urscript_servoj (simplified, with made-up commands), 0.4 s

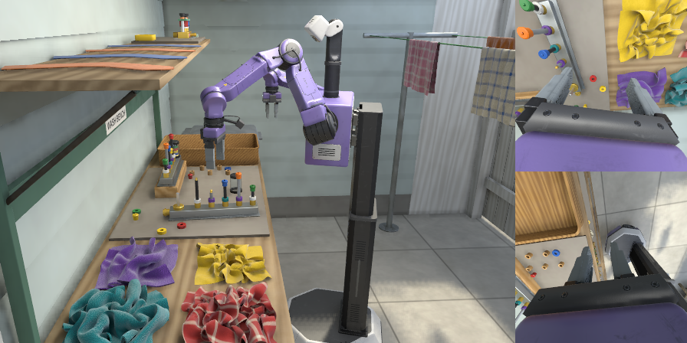R joints 141 95 59 117 42 140 42, 382 -432 273, 0 0 -100, -95 -32 0, 33. L joints 157 -14 -41 112 49 -73 -31, 407 424 291, 0 0 -100, 0 100 0, 94. Torso joints 812. Base. Camera -56 1756 749, 22 -92 -33, -97 -23 0
right: servoj([2.4559, 1.6534, 1.0294, 2.0490, 0.7286, 2.4500, 0.7332])
right: rq_move(165)
left: servoj([2.7446, -0.2489, -0.7236, 1.9566, 0.8582, -1.2792, -0.5336])
left: rq_move(0)
set_torso([0.812])
set_base([0.000, 0.000, 0.0000])

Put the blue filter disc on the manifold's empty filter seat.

right: servoj([2.4557, 1.6561, 1.0314, 2.0521, 0.7243, 2.4548, 0.7301])
left: servoj([2.7459, -0.2498, -0.7230, 1.9589, 0.8584, -1.2775, -0.5346])
set_base([0.000, 0.000, -0.2407])
